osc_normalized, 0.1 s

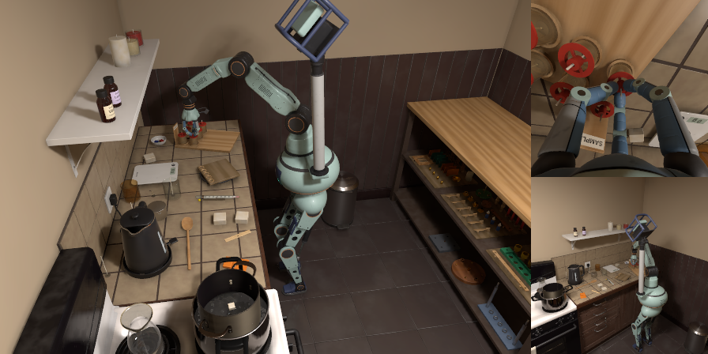R 535 -239 998, 1 0 -100, 28 96 0, 8, tips 0 -11 146, 13 7 147, -9 6 146. Base. Camera 328 1704 2034, -8 -81 -57, -99 11 -2

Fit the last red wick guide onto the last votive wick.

[0.000, 0.000, 0.000, 0.000, 0.000, 0.000, 1.00, -0.006, -0.025, 0.006, 0.062, 0.025, 0.025, -0.038, 0.012, 0.012, 0.000, 0.000, 0.000]
